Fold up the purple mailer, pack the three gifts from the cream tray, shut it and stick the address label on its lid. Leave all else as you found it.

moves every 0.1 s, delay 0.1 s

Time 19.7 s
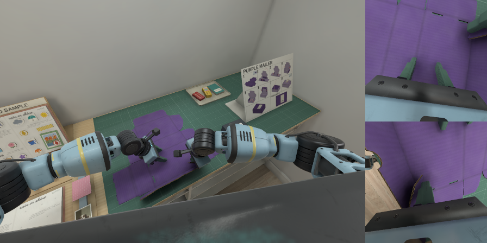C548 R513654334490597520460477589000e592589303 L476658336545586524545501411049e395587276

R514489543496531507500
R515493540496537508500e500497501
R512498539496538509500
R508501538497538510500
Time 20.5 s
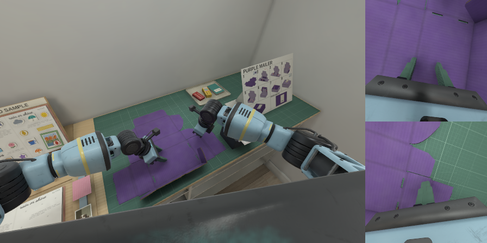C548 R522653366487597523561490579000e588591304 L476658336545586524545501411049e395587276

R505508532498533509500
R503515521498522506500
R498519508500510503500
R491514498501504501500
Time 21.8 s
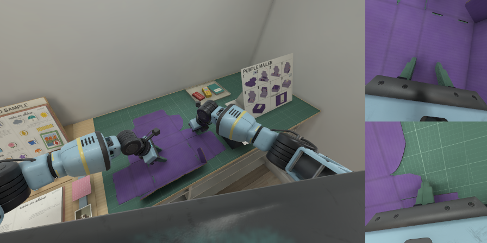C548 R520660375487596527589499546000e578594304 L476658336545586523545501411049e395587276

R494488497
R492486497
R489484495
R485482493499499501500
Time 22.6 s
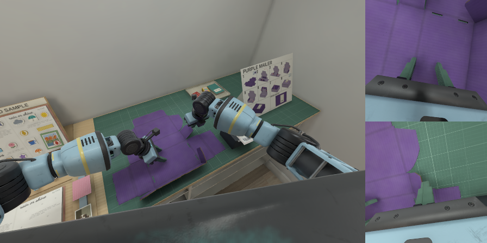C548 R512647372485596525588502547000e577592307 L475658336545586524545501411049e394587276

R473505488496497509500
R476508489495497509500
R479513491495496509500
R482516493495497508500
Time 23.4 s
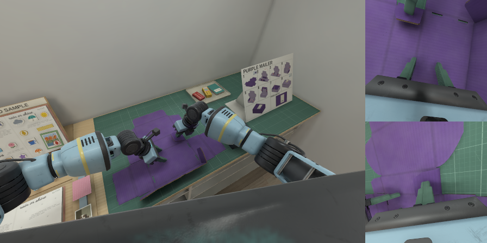C548 R494656363459591510580530552000e569599303 L476658336545586523545501411049e395587276

R504500489495500499500 L501504498
R509495478493497498500 L501500498
R510493472495488498500e516497500 L501493498
R507493472497481498500e512495502 L501487499
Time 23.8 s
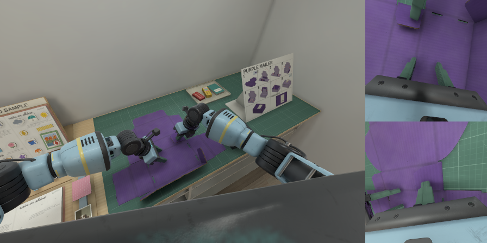C548 R496656356460592502578533553000e574599301 L476658335545587523545500411050e394586276

R503495483498486499500 L500489500
R501500493
hold
R500501500
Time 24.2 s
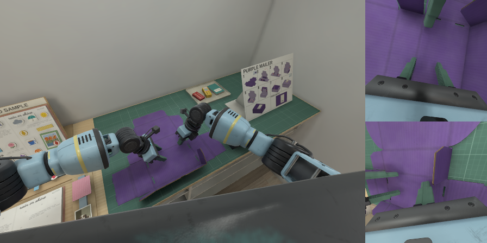C548 R497654350461592494569533565000e575598302 L476654335545587523545500411050e394585276

hold
hold
hold
R499502500 L500502499
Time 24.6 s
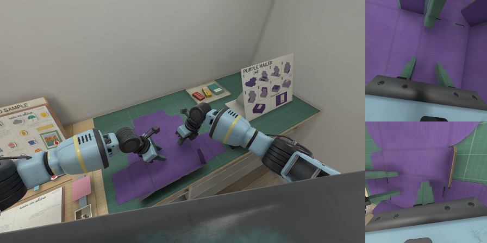C548 R497654350461592494569534564000e575598302 L476654335545587523545500411050e394585276

hold
hold
hold
R500500494504487502540 L497486487501499506460
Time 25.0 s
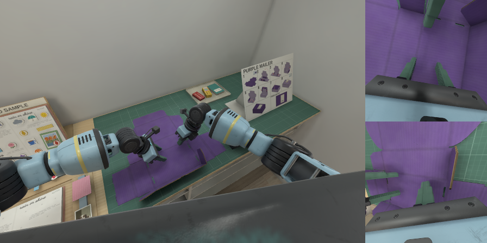C548 R497654350461592494569534564000e574598302 L476654335545587523545500411050e394585276

R500500488509475505540 L493472473502499512460e486481501
R501500485511469507540 L491465465504498515460
R501502484511467507531 L491467461504498517500
R500501485511467506500 L493474457503497518500
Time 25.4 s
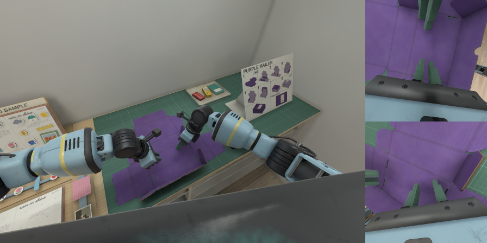C548 R497654344456589489531526591048e579599301 L473640321525593528545514412000e388577277

R501501485511467506500 L494484452503496518500
R501500485511466507500 L496493448504496518500
R501501484511467507500 L497498446505496518500e525509514
R501504485510469506500 L497501446505495518500e533514514
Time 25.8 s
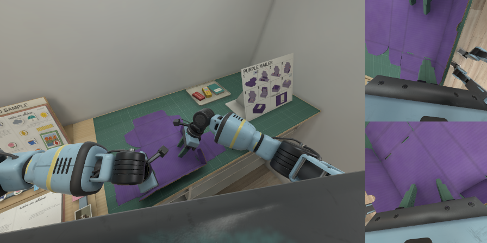C548 R497654338455587482486513598050e581599300 L471636302502594534545529415000e392577279

R501508487509472506500 L497505450504495516500e538514515
R500514493506483504500 L496522463501497511500e528511509
R501520497502494501500 L495540478497499505500e511515498
R500512500 L494542490496499501500e499515491
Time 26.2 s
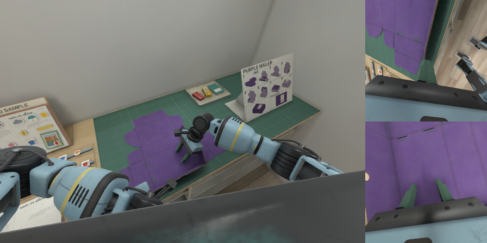C548 R497659334455586477454500589051e580600299 L469645283482591536542541419000e405585284

R500510500 L495535495496499499500
L497519499498500499500
L499506501
hold
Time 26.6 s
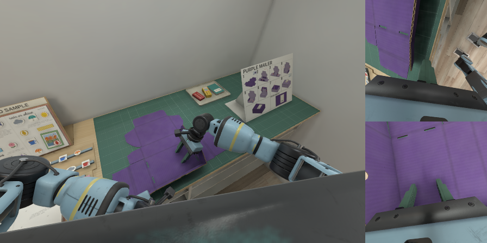C548 R497659335455586476453501589050e580600300 L468655282483593533543538418000e404588282

hold
L500500501
hold
L500499502
L500499503
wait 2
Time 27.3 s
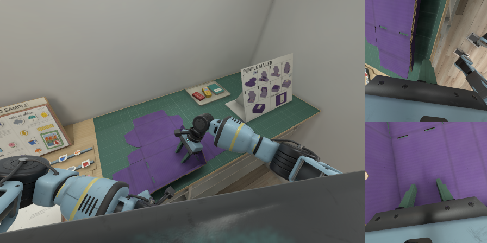C548 R497659334455586476453501589050e580600300 L468654282483593533543538418000e404588282

hold
L491501511497501498500
L482503522493501497500
L480503527492500496500
L483501528493500496500
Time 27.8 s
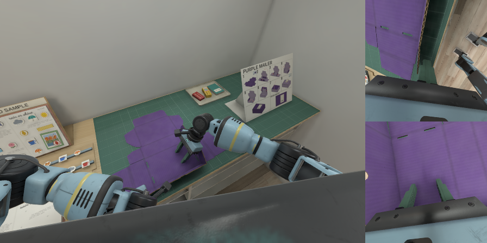C548 R497659334455586476453501589050e580600300 L464655286485595529543532416000e398584280

L490500532495500497500e489483501
L497500535496500498500e499486507
L507500535
L516500532
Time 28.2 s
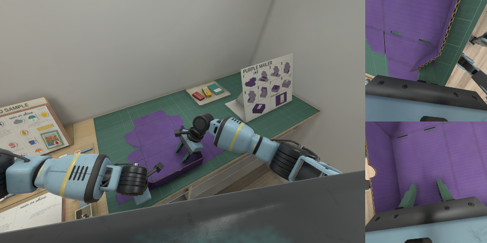C548 R497659335455586476453501589050e580600300 L460655300489597521544523413000e393577281

L524499526
L528500518
L529500509
L527500501
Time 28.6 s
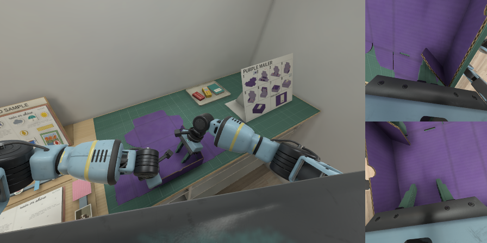C548 R497659334455586476453501589050e580600300 L470655311490597520544523413000e405579287

L522500495
L515501491
L507501493
L500500499e499497501
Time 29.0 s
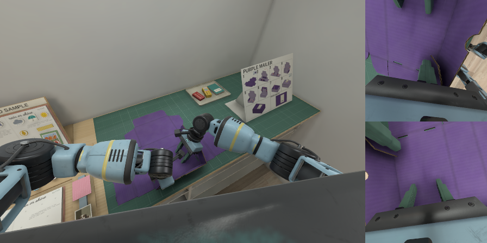C548 R497659334455586476453501589050e580600300 L478655309489597520544523413000e411581289

L484495510500498499500e486490499
L469490519500493498500
L460489519501481496500
L456490515503469493500
